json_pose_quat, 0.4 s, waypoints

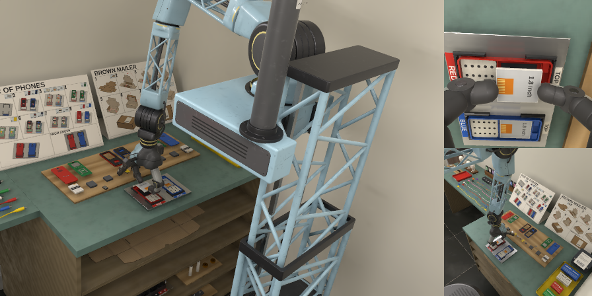R 549 -11 38, 1 -1 -100, 100 -2 1, 42, tips 0 -34 158, 30 118 162, 0 32 160, -30 118 162. Camera -553 894 1022, 57 -67 -49, -70 -70 13
{"arm": {"position": [0.549, -0.011, 0.038], "rotation": [0.006, 0.716, 0.699, 0.001], "gripper": 0.042, "thumb": [0.000, -0.034, 0.158], "index": [0.030, 0.118, 0.162], "middle": [0.000, 0.032, 0.160], "ring": [-0.030, 0.118, 0.162]}}

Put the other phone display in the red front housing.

{"arm": {"position": [0.550, -0.010, 0.030], "rotation": [0.010, 0.717, 0.697, 0.003], "gripper": 0.027, "thumb": [0.000, -0.031, 0.158], "index": [0.030, 0.118, 0.163], "middle": [0.000, 0.029, 0.159]}}
